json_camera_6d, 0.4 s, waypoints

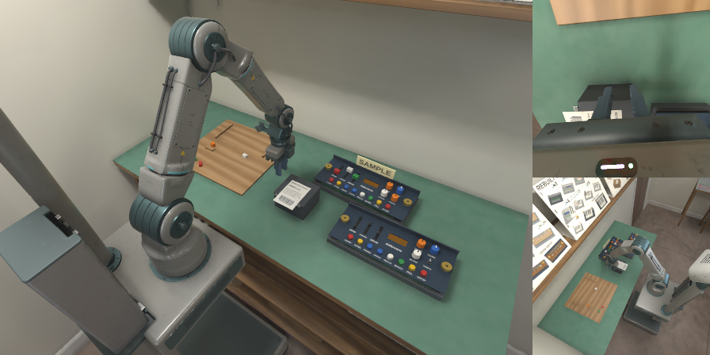R 53 -29 1065, 6 72 69, 57 -59 57, 27. Base. Camera 820, -6 -72 -69
{"arm": {"position": [0.053, -0.029, 1.065], "rotation": [-0.816, -0.361, 0.451, 0.574, -0.591, 0.567], "gripper": 0.027}, "base": [0.000, 0.000, 0.000]}

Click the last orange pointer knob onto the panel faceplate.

{"arm": {"position": [-0.054, -0.091, 1.140], "rotation": [-0.951, -0.169, 0.259, 0.304, -0.668, 0.679], "gripper": 0.027}, "base": [0.000, 0.000, 0.000]}
